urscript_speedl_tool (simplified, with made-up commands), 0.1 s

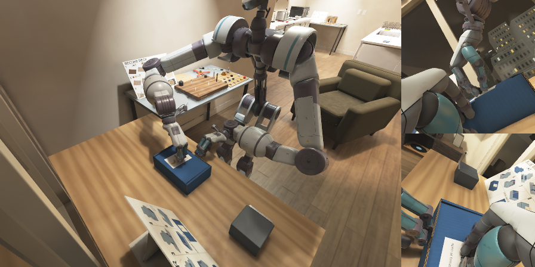R -76 657 664, 0 100 0, 44 0 -90, 5, tips 22 45 153, 30 71 155, 6 71 155. L 22 706 714, -52 65 -55, 39 76 52, 20, tips 22 -37 154, 30 -78 155, 6 -78 154. Base. Camera 751, 2 62 79, 100 -4 0

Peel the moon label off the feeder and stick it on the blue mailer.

right: speedl(in_tool([0.084, -0.034, 0.004, 0.00, 0.00, 0.00]), a=5)
right: rq_move(243)
right: set_thumb([0.000, 0.000, 0.000])
right: set_index([0.009, -0.006, -0.002])
right: set_middle([0.008, -0.010, -0.001])
left: speedl(in_tool([0.000, 0.000, 0.000, 0.00, 0.00, 0.00]), a=5)
left: rq_move(211)
left: set_thumb([0.000, 0.000, 0.000])
left: set_index([0.000, 0.000, 0.000])
left: set_middle([0.000, 0.000, 0.000])
set_base([0.000, 0.000, 0.00])
